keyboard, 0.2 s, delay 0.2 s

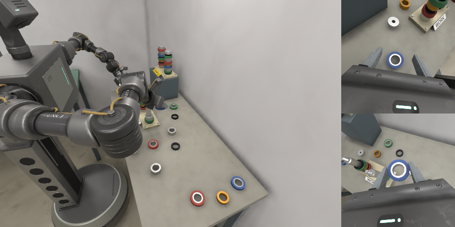R -46 474 676, 37 71 60, 86 -1 -52, 56. L -293 603 1048, 59 70 -39, -55 -1 -84, 82. Base. Camera 667, 1 62 78, 100 -1 0

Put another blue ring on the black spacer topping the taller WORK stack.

R> a24 f1 w22 q4 x9
